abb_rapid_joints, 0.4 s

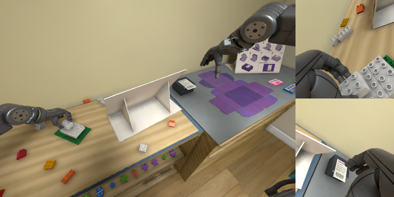R joints -10 123 18 108 104 -52 32, 503 -349 335, 0 0 -100, 100 0 0, 81, tips 13 -10 103, 18 89 104, 3 90 105, -11 90 102, -24 88 86. L joints 77 68 -89 95 88 -42 -7, 552 313 86, 0 -1 -100, -85 53 0, 26, tips 14 -20 104, 21 -58 106, 6 -58 105, -9 -36 47, -19 -35 43. Torso joints 673. Base. Head -12 43. Camera 135 -17 569, 72 -15 -68, -20 -98 0
T_ROB_R: MoveAbsJ [-10.2,123.0,18.2,108.0,103.7,-52.3,32.2], vmax, fine, tool0;
T_ROB_R: g_MoveTo 80.6;
T_ROB_R: Set_thumb [12.5,-10.4,103.3];
T_ROB_R: Set_index [17.7,89.0,104.3];
T_ROB_R: Set_middle [3.3,89.6,105.3];
T_ROB_R: Set_ring [-10.5,89.9,102.2];
T_ROB_R: Set_little [-23.7,87.8,85.8];
T_ROB_L: MoveAbsJ [76.6,68.0,-88.8,95.2,88.5,-42.1,-6.7], vmax, fine, tool0;
T_ROB_L: g_MoveTo 25.7;
T_ROB_L: Set_thumb [14.0,-19.9,104.5];
T_ROB_L: Set_index [20.8,-58.1,105.7];
T_ROB_L: Set_middle [6.0,-58.4,104.8];
T_ROB_L: Set_ring [-8.8,-35.8,46.9];
T_ROB_L: Set_little [-18.5,-35.4,42.9];
Set_torso [672.7];
Set_base [0.0,0.0,0.0];
Set_head [-11.7,42.6];

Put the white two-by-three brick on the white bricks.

T_ROB_R: MoveAbsJ [-10.3,123.0,18.3,108.0,103.7,-52.3,32.2], vmax, fine, tool0;
T_ROB_L: MoveAbsJ [75.5,67.9,-88.8,94.4,89.3,-40.7,-7.2], vmax, fine, tool0;
T_ROB_L: g_MoveTo 11.1;
T_ROB_L: Set_thumb [17.5,-49.1,93.4];
T_ROB_L: Set_index [18.2,-41.3,100.7];
T_ROB_L: Set_middle [5.0,-44.9,99.8];
T_ROB_L: Set_ring [-9.0,-35.9,46.6];
T_ROB_L: Set_little [-18.2,-35.5,43.0];
Set_base [0.1,0.1,0.0];
